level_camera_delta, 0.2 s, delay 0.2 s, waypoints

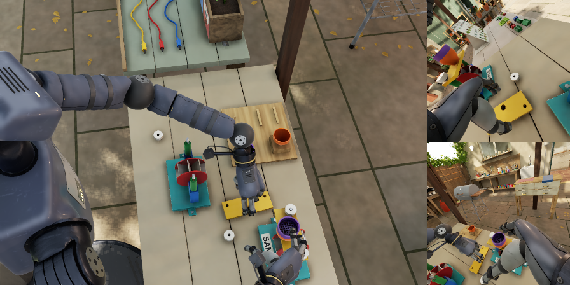R 164 1100 393, -25 64 72, 94 0 33, 96, tips 15 -12 123, 21 106 124, 4 106 125, -13 107 122, -28 104 102. L 119 1338 610, 0 100 -1, -27 1 96, 74, tips 15 -2 124, 23 -92 125, 6 -91 125, -10 -40 66, -22 -39 60. Base. Camera 1403, 2 86 52, 100 -2 0

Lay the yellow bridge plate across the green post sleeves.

R500500500500500500500 L500499500500500500499t500500499m500499500l500501500 B500500500
